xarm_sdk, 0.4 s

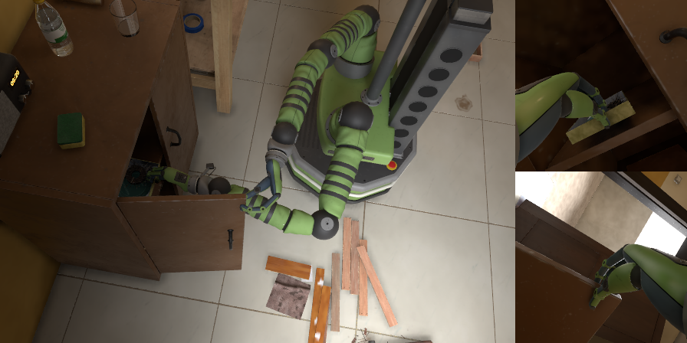R 389 699 825, 71 70 -3, -70 71 0, 20, tips 15 16 147, 24 50 144, 6 51 144. L 722 554 540, 72 -3 -69, -69 2 -72, 4, tips 16 -32 146, 23 -52 144, 6 -52 144. Camera 324 1167 2010, 3 -44 -90, -98 -17 5
right.set_servo_cartesian([389.1, 698.7, 825.1, 173.5, 88.0, -142.1])
right.set_gripper_position(142)
right.move_thumb(15.1, 16.0, 146.8)
right.move_index(23.7, 50.4, 143.7)
right.move_middle(5.5, 51.1, 143.6)
left.set_servo_cartesian([722.4, 553.8, 539.7, -134.0, -0.4, -92.0])
left.set_gripper_position(30)
left.move_thumb(15.6, -32.5, 146.0)
left.move_index(22.8, -51.6, 143.7)
left.move_middle(6.1, -51.6, 143.7)

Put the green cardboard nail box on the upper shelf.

right.set_servo_cartesian([388.8, 698.3, 824.7, 175.8, 88.0, -139.4])
right.set_gripper_position(36)
right.move_thumb(16.8, 33.9, 147.7)
right.move_index(21.0, 38.6, 138.5)
right.move_middle(5.3, 46.0, 141.2)
left.set_servo_cartesian([761.8, 553.5, 521.5, -133.7, -0.1, -90.8])
left.set_gripper_position(0)
left.move_thumb(17.6, -47.2, 144.7)
left.move_index(21.5, -43.5, 140.0)
left.move_middle(5.6, -46.5, 140.6)
